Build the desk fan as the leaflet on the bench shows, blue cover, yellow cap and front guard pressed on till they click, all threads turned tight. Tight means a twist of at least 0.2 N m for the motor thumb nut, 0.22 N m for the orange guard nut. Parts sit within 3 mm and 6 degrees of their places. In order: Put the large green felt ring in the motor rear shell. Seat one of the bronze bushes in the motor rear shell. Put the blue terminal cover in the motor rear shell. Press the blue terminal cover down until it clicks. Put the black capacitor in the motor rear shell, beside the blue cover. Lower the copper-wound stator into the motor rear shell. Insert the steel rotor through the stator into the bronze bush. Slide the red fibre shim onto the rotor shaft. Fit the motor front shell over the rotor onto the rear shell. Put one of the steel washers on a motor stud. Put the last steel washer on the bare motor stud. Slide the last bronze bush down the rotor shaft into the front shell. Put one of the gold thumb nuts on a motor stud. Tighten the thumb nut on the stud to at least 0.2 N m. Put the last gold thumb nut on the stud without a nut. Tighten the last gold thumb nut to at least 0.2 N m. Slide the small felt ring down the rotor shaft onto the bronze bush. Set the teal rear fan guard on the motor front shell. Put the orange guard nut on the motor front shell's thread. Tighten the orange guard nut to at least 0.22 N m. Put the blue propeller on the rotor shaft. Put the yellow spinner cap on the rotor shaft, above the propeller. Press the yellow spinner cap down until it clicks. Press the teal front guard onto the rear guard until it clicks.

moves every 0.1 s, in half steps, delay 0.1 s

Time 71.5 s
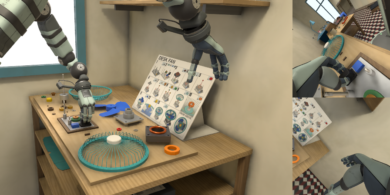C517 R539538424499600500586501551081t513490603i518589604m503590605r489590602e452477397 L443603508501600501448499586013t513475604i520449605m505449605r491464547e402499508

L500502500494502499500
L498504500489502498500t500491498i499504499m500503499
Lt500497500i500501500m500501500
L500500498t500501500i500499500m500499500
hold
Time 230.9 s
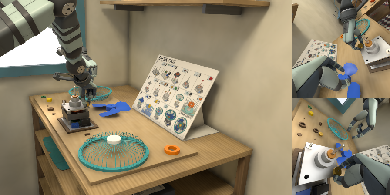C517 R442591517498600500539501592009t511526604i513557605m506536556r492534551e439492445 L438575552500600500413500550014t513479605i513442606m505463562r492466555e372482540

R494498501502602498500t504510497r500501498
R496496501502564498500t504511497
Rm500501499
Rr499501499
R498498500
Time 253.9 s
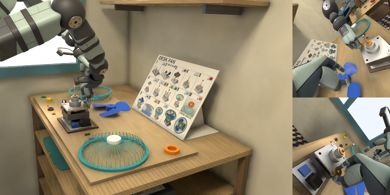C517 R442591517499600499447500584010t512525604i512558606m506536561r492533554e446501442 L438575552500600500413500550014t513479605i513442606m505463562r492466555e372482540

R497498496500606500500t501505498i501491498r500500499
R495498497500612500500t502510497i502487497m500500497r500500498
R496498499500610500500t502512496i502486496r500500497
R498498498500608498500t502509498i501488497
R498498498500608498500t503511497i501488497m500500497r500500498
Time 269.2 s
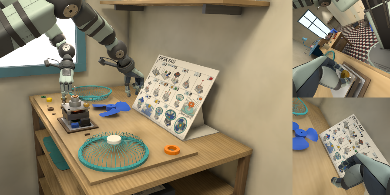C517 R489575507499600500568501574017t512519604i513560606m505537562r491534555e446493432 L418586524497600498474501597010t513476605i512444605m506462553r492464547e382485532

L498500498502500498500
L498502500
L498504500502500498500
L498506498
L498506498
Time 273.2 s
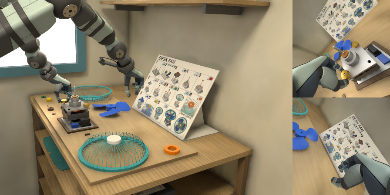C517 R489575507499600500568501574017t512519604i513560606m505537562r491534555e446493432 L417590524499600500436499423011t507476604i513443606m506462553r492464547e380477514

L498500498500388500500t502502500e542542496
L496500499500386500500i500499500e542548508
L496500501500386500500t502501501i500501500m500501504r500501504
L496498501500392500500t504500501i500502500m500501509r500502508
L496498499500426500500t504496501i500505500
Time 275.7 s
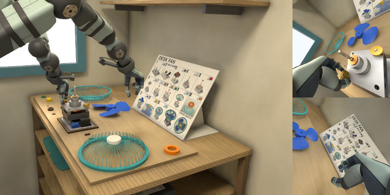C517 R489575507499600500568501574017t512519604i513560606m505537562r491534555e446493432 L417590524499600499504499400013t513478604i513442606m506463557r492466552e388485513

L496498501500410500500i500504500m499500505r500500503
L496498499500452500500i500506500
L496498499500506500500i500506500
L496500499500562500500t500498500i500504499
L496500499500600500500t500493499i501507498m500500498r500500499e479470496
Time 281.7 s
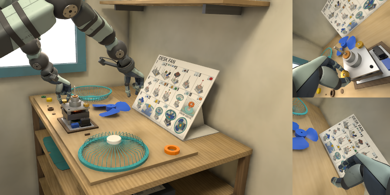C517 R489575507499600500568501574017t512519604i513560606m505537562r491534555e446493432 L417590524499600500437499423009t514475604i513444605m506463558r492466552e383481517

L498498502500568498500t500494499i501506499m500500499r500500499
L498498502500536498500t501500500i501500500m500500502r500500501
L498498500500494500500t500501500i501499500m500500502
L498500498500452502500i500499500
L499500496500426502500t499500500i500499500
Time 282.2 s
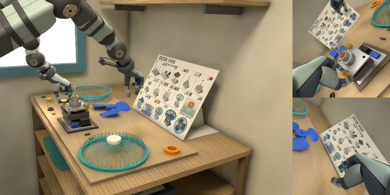C517 R489575508499600500568501574017t512519604i513560606m505537562r491534555e446493432 L417590524500600499416499446012t515478605i513443605m506463558r492466552e376480533

L499498496502410500500
L498498500502398500500e539520431
L498498500500390500500
L496500501500386500500
L496500499500388500500
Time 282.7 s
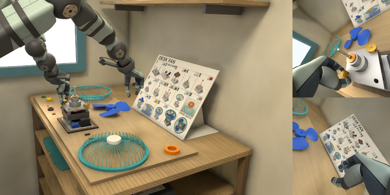C517 R489575507499600500568501574017t512519604i513560606m505537562r491534555e446493432 L417590524499600499489499401013t514478605i513442605m506463558r492466552e387483513

L496500499500390500500t498499500i499500500m500500504r500500503
L498500498500420500500i499503500
L496500499500464502500t499496499i500503499
L496498501500524500500t501492498i501507498m500500499r500500499
L496498501500578500500t501488496i502510497m500500497r500500497
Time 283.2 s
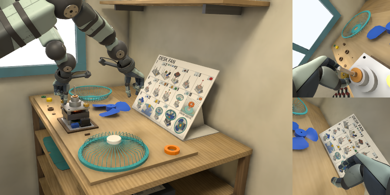C517 R490575507499600500567501574017t512519604i513560606m505537562r491534555e446493432 L418590524499600499552500415011t513477605i513443605m506464562r492466555e393491512

L496498501500606500500t501488497i502510498e473464499
L496498501500614500500t500489497m500500497r500500498
L498498502500612498500m500500497r500500498
L498498502498612498500i501511497r500500498
L498498502500604500500m500500497r500500498
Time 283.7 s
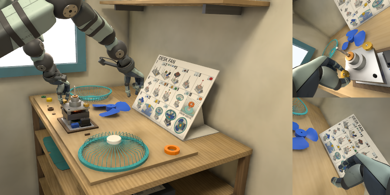C517 R489575507499600500568501574017t512519604i513560606m505537562r491534555e446493432 L417590524499600499460499409009t513475604i514444605m506463557r492466551e386482513

L498498500500594498500e458494598
L500498500500580498500t500492498i500507498r500500499
L500498502500548498500t500498500i500502500m500500501r500500501
L498498500502510500500t500501500i500499500m500500502r500500501
L498498498502468502500i501499500
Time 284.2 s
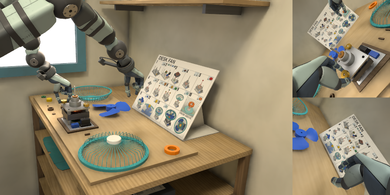C517 R489575508499600500568501574017t512519604i513560606m505537562r491534555e446493432 L417590524500600499412500452011t514477605i513444605m506463555r492466550e375480534

L499498496500436502500i501499500
L499498496500416500500
L500498498500402500500e540518425
L498500500500392500500
L498500500502388500500
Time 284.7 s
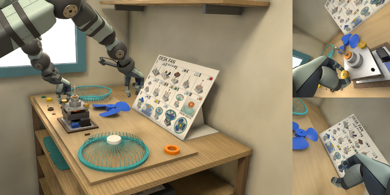C517 R489575507499600500568501574017t512519604i513560606m505537562r491534555e446493432 L417590524499600499462499408012t513478604i514442605m506463557r492466550e384481515

L496500501502388500500i499500500
L496498499500388500500i500501500
L496500499500404500500t499500500i499502500m500500506r500500505
L496500501500446500500t500498500i499501500
L496500501500500500500t501494499i500506499m500500503r500500503
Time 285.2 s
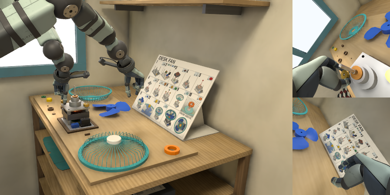C517 R490575507499600500568501574017t512519604i513560606m505537562r491534555e446493432 L418590524500600499552499414012t512478604i513443605m506464560r492467553e392490512

L496498501500558500500t501489497i501510497m500500498r500499498
L496498499500598500500t501488497i501511497r500500497e476468495
L496498501500612500500t500487497m500500497
L496498503500612500500i502511497m500500497r500500498
L498498502500612500500r500500498
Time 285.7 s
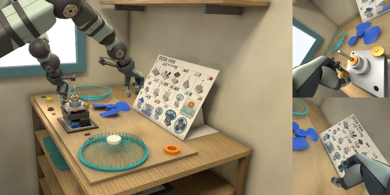C517 R489575507499600500568501574017t512519604i513560606m505537562r491534555e446493432 L417590524499600499487499401009t514476604i512444605m506464559r492466552e388485511

L498498500500608500500m500500497r500500498
L498498500500598498500e461488591
L498498502500588498500m500500497r500500498
L498498502500562498500
hold
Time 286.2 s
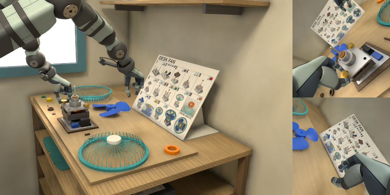C517 R489575507499600500568501574017t512519604i513560606m505537562r491534555e446493432 L417590524500600500415499447009t513476605i513445605m506464554r492466549e378480528

L500498500502506500500m500499499r500499499
hold
Lt499489497i501509498
L498498500498500500500t500495499i501504499
Lt501500500i500499500m500501500r500501500
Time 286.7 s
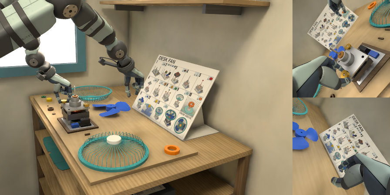C517 R489575507499600500568501574017t512519604i513560606m505537562r491534555e446493432 L417590524500600500412500453010t513476605i513444605m506463553r492465548e376480534

L498498500500478500500t500501500
L498500498500446502500
L499500496500424502500t499501500i500499500
L499498496502408500500t500501500
L498498498502396500500i500499500
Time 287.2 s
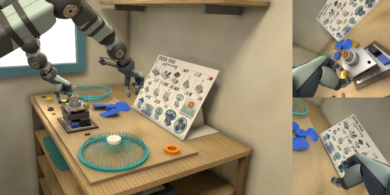C517 R489575507499600500568501574017t512519604i513560606m505537562r491534555e446493432 L417590524499600499438499422012t513478605i513443605m506464553r492466548e381480521

L498500498500388500500e537530460
L498500500500386500500e539546502
L496500501500388500500t500501500m500500504r500500503
L494500499500392500500t499497499i499501500m499500509r500500508e534550518
L496498499500428502500t499493499i499504500
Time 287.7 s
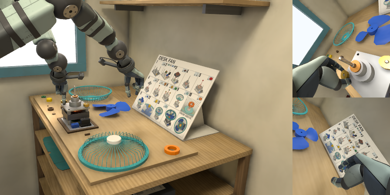C517 R489575507499600500568501574017t512519604i513560606m505537562r491534555e446494432 L418590524500600499534499406013t513479605i513442605m506464556r492466550e391488513

L496500499500476500500t499494500
L496500501500538500500t500500499i500501500
L494498501500586500500t501496499i501505499r500500499
L494498501500608500500t501491497i502510497m500500498r500500497
L496500501500612500500t500488497i502512497m500500497
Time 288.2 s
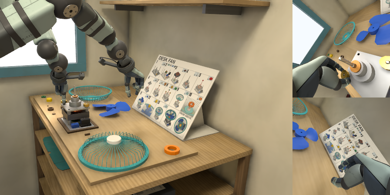C517 R489575507499600500568501574017t512519604i513560606m505537562r491534555e446493432 L417590524499600499516499401010t514477604i513444605m505464562r492466555e391489513

L498500500500612500500r500500498
L498498500498612498500t499488497m500500497r500500498e463478560
L498498500498602498500i501511497r500500498
L498498502500592498500m500500497r500500498
L498498502502576498500t500493498i501507498m500500499r500500499
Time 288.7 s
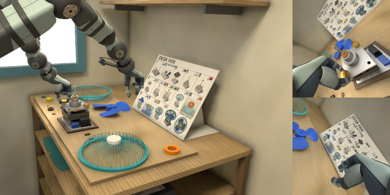C517 R489575507499600500567501574017t512519604i513560606m505537562r491534555e446493432 L417590524499600499427499432009t514475604i513444605m505464557r492466551e382481524

L498498500502542500500t500499500i501501500m500500501r500500501
L500498500500502500500t499500500i501499500
L500498498500458500500t499500500i500499500
L500500498500428500500t499500500i500499500
L500500498500410502500t500501500i500499500e547510411
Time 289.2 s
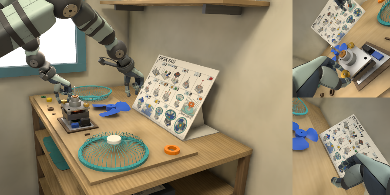C517 R489575508499600500568501574017t512519604i513560606m505537562r491534555e446493432 L417590524499600499423499436011t514477605i513443605m505464558r492466552e378481531

L500498498500396500500
L498498498502390500500t500500499
L498500498502388500500
L496500499500388500500e535542493
L496500501500388500500t499501500m500500504r500500503
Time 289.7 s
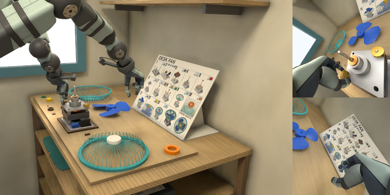C517 R489575507499600500568501574017t512519604i513560606m505537562r491534555e446493432 L418590524500600499508499400012t514478604i513442605m505464558r492466552e389486513

L496500501500416500500t499497501i500504500m500500505r500500504
L496500499500462500500i499500500
L496498499500518500500t499496500
L496498501500572500500t500497499i500504499
L494498501500604500500t500493498i501510498m500500498r500500498
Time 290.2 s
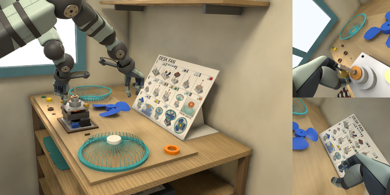C517 R490575507499600500568501574017t512519604i513560606m505537562r491534555e446493432 L418590524500600499541499409011t513477605i512441606m505464563r492466556e393491514

L494498501500614500500t500489497i502513497m500500497
L496500501498614500500t499488496i502512497r500500497e469468529
L496500503500614500500t499488496m500500497
L496498503500608500500t498487496i501512496r500500498
L498498500500596500500t498488497i501512497m500500497r500500498
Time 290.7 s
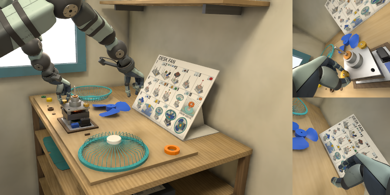C517 R489575507499600500568501574017t512519604i513560606m505537562r491534555e446493432 L417590524499600500445499417010t515476604i513444605m505464559r492466553e385482517

L498498500500584498500t499491498i501509498e448506615
L496498503500554498500t500497499i501503499m500500501r500500501
L496498503500516498500t501500500i501500500
L498498498500472500500t500500499i501499500
L499498496500436502500t500501500i500499500
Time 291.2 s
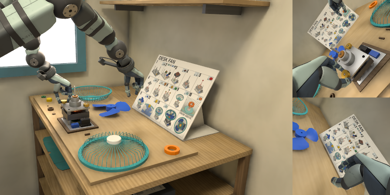C517 R489575508499600500568501574017t512519604i513560606m505537562r491534555e446493432 L417590525500600499414499449012t515478605i513443605m505464558r492466552e376482536

L499498496500414502500i500499500
L499498496502400500500
L498500498502392500500
L496500501500388500500t499500500m500500502r500500501e536534468
L496500501500388500500r500500502
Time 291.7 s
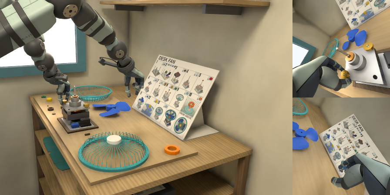C517 R489575507499600500568501574017t512519604i513560606m505537562r491534555e446493432 L417590524499600499481499402013t515479605i514442605m505464559r492466553e386483514

L496500499500388500500i499500500
L496500499500406500500t499497500i499503500m500500502r500500502
L496498499500446500500t499495500i500505500m500500502
L496498501500500500500t499495500i500504500
L496500501500558500500t500497499i500504499
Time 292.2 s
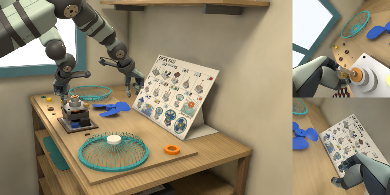C517 R490575507499600500568501574017t512519604i513560606m505537562r491534555e446493432 L418590524500600499553499415011t513477605i513443606m505464562r492466555e393491514

L496500501500598500500t501493498i501508498m500500499r500500499
L496498501500612500500t501488496i502512496m500500497r500500497e470466504
L498498500500612500500
L498498502500612498500t500488496i502513496m500500497r500500498
L498498500500608498500m500500497r500500498
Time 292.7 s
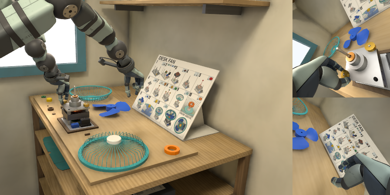C517 R489575507499600500568501574017t512519604i513560606m505537562r491534555e446493432 L417590524498600499467499406009t514476604i513445605m505464559r492466553e387484514

L498498500500598498500i501512497r500500498e461490589
L500498500500588500500t499488497m500500497r500500498
L500496500500560498500
L498496500500528498500m500500498r500500498
hold
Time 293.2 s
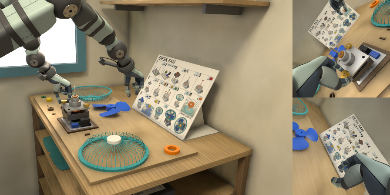C517 R489575508499600500568501574017t512519604i513560606m505537562r491534555e446493432 L417590524500600499412499452009t514476604i513445605m505464555r492466550e376481534

L500498498m500499498r500499498
Lt499489497i502511497
Lt500495499i501505499m500500499
Lt501500500i500499500m500501501r500501501
L498498498500478500500
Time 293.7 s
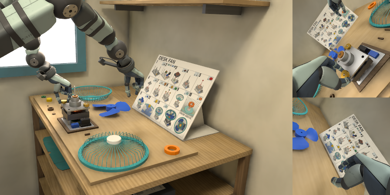C517 R489575507499600500568501574017t512519604i513560606m505537562r491534555e446493432 L417590524500600500412499453010t514476605i513445606m506463553r492465548e375482536

L498498498500446500500t500501500i500499500
L498498498502424502500i500499500
L499500496502408502500t500502500i500498500e546514415
L499500496500394500500
L498500500500388498500
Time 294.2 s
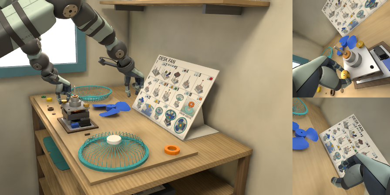C517 R489575507499600500568501574017t512519604i513560606m505537562r491534555e446493432 L417590524499600500454499411013t514479605i512442606m506464554r492466549e384481518

L496500501500388500500m500500502r500500501
L496500499500388500500t499500500i500501500m500500505r500500504
L496498499500392500500t498497500i500503500m500500508r500500506
L496498499500428502500t498494500i500506500
L496500499500476502500i500507500
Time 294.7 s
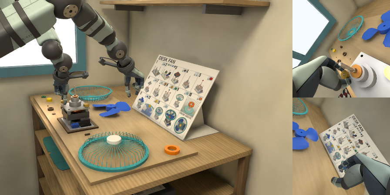C517 R489575507499600500568501574017t512519604i513560606m505537562r491534555e446493432 L418590524500600499549499413012t513478605i512443606m506464561r492466554e392490513

L496500501500536500500t500494500i500502500
L496500501500586500500t501495498i501506498m500499500
L496500501500610500500t501491497i502511497m500500498r500500498e472464504
L496500501500612500500t500487495i502515495m500500497
L496498501498612498500r500500497
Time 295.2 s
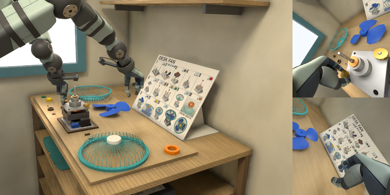C517 R489575507499600500568500574017t512519604i513560606m505537562r491534555e446493432 L417590524499600500495500400009t514476605i512444606m506464561r492466554e389486512

L498498500498610498500m500500497
L498498500500602498500r500500498
L498498500500592498500m500500497r500500498
L498498500500574500500t499492498i501508498m500500499r500500499e453508609
L498498500500542500500t500499500i500501500m500500501r500500501
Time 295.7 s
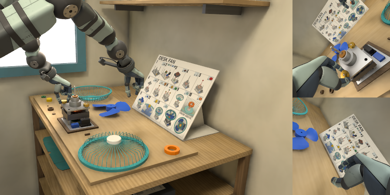C517 R489575507499600500568501574017t512519604i513560606m505537562r491534555e446493432 L417590524499600499418499443009t514476604i512445606m506464557r492466551e379480527

L498498500502502500500t500501500i500499500
L498498498502460500500
L499498496500432500500t499501500i500499500
L499498496500414500500i500499500
L498498500500400500500t500501500i500499500
